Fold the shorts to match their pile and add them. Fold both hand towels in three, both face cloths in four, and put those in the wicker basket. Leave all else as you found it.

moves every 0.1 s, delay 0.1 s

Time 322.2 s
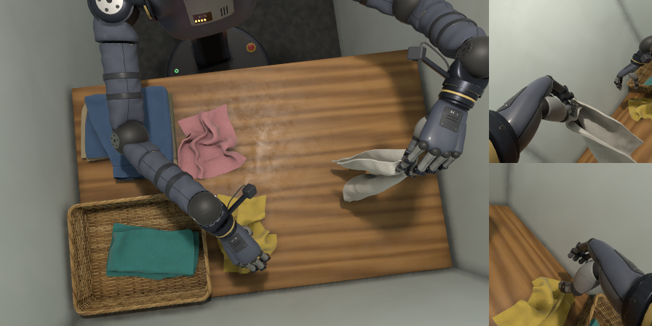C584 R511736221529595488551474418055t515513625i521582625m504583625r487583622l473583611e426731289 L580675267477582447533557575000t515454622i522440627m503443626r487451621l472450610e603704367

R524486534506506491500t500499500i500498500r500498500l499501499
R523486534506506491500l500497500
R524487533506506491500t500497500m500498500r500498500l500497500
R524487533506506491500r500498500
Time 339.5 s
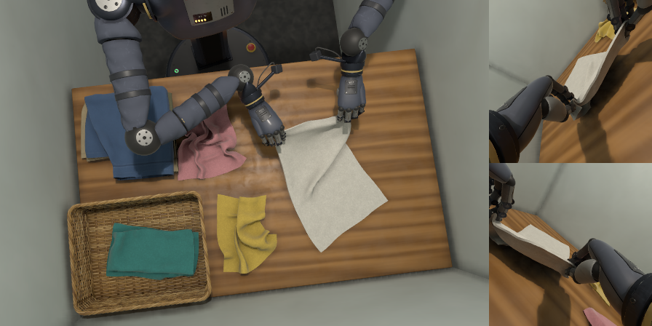C584 R528769297532585459542448425000t513543624i522551626m503551626r487547622l473549609e436728289 L576768315515594468508531595000t515455622i522441627m503443626r487451621l472450610e609712422

R493518519502500501500 L492518519503499500500
R494515515 L494515515
R495510510 L496510511501499500500
R497505506 L498505506
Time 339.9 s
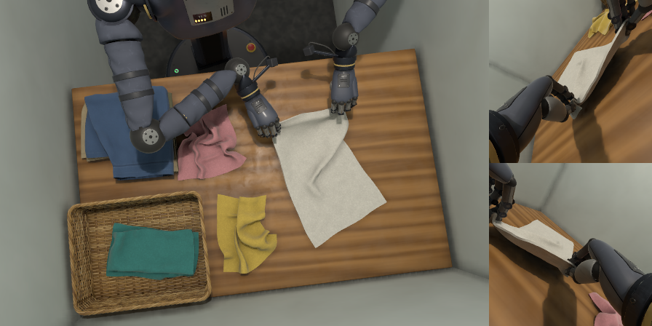C584 R525776304532586461542450424000t513543624i522551626m503551626r487547622l473549609e437734292 L573775322516594471507528596000t515455622i522441627m503443626r487451621l472450610e609710424

L499502502
hold
R500500500
Rt508541474i496473485 L500500500501500500500
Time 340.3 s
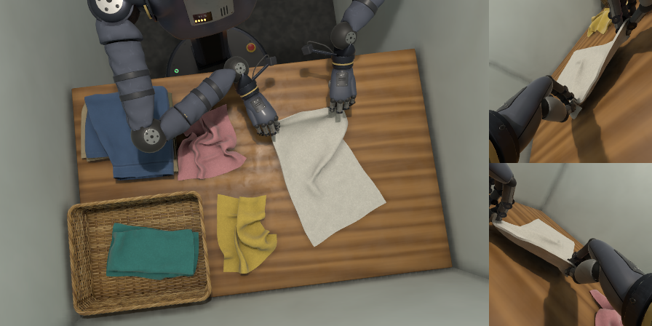C584 R525777305532586461542450424000t513543624i522551626m503551626r487547622l473549609e437736292 L573776323516594471506528596000t515455622i522441627m503443626r487451621l472450610e608710424

Rt506530483i497481491m502492495r500504500l499504500 Lt504475486i498522490m501509494r500496501l500496500
Rt503507496i499500499m501504498r500511501l499509500 Lt502497498i499507496m501500498r500491501l499491500
Rt502489500i499510499m501512499r500514501l500514500 Lt501513502i500497498m501494499r500490500l499484501
Rt502485501i499512499m501512500r501510500l500512500 Lt501516503i500496499m501493500r501492499l500488500
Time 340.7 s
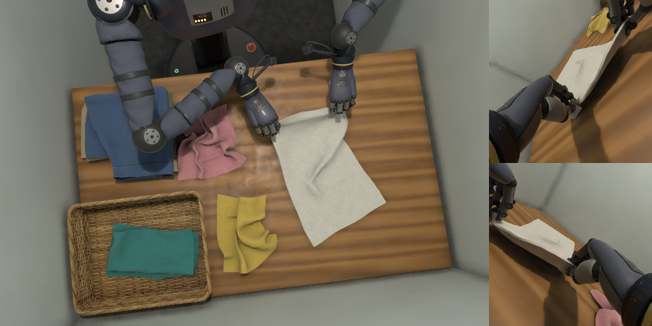C584 R525777305532586461542450424000t513543623i522554626m503554625r487553622l472555609e437736292 L573776323515595472507527596000t514456622i521440626m504442625r487446622l472444610e608710424

Rt502483502i499511498m501510500r500508499l500508500 Lt501517502i500495499r500492500
Rt501491501i500506499m501504500l500504500 Lt500509501r500494500l501498499
Rt500498500i500501500m500501500 Lt500502500i500498500
Rt500499500i500501501m500501500r500504500l500504500 Lt500501500i500498500m500498499r500496500l500497500
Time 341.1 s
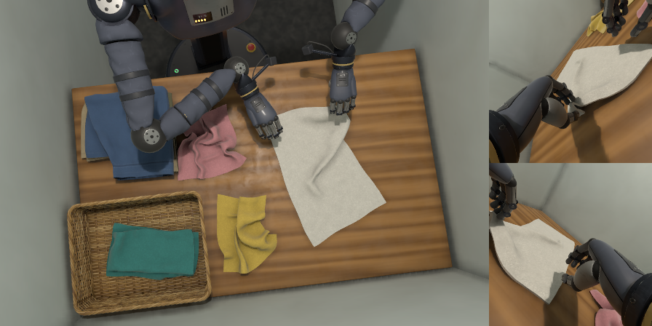C584 R525777305532586461542450424022t515528624i521565624m504565625r487563622l472565609e437736292 L573776323516595472506527596022t515472624i521436625m504436626r487437621l472434609e608710424

Ll500497500
Rt500496500i500504500m500504500r500505500l500506500 Lt500504500i500496500m500496500r500495500l500495500
Rr500504500 Lt500503500
Ri500503500
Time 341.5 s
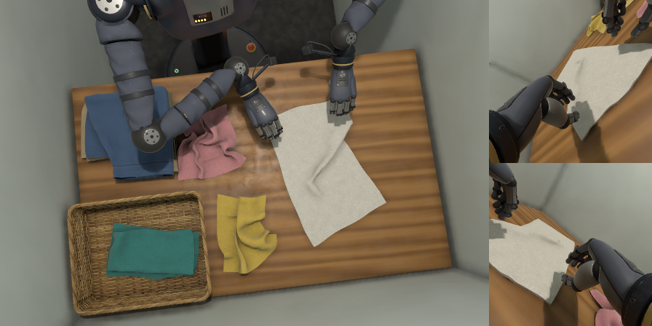C584 R525777305532586461542450424026t515526624i521567625m504567625r487568622l472570609e437736292 L573776323516595472506527596026t515474624i521433625m504433625r487432621l472430609e608710424

hold
Rt500497500i500503500m500503500r500503500l500503500 Lt500503500i500497500m500496500r500497500l500497500
hold
Lm500497500l500497500
hold
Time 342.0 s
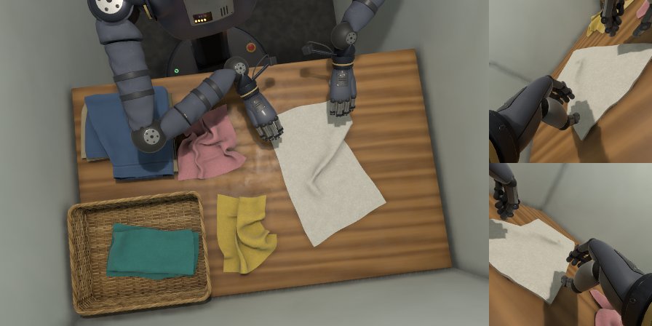C584 R525777305532586461542450424033t515523624i521571625m504571625r487572622l472574609e437736292 L573776323516595472506527596033t515477624i521429625m504429625r487429621l472427609e608710424

Rt500497500i500503500m500503500r500503500l500503500 Lt500503500i500497500m500498500r500497500l500497500
hold
Lm500498500
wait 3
R500499500t500498500i500502500m500502500r500502500l500502500 L500498500t500502500i500498500m500498500r500498500l500498500
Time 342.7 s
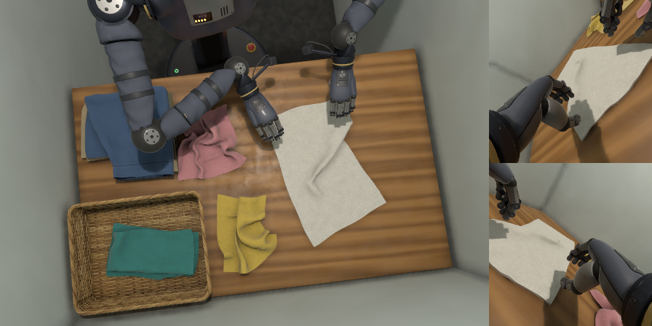C584 R525777305532586461542450424040t515520624i521574625m504574625r487575622l472577609e437736292 L573776323516595472506527596040t515480624i521426625m504426625r487425621l472424609e608710424

R500493499e501494498 L500492499
R500484498t500496500i500504500m500504500r500504500l500504500e500489496 L499485497t500504500i500496500m500496500r500496500l500496500
R501476494501500501500t500496500i500504500m500504500r500504500l500504500e498484494 L500477494500499500500t500505500i500496500m500496500r500496500l500496500
R501473489502499502500t500496500i500504500m500504500r500504500e494481493 L503473490501497501500l500496500
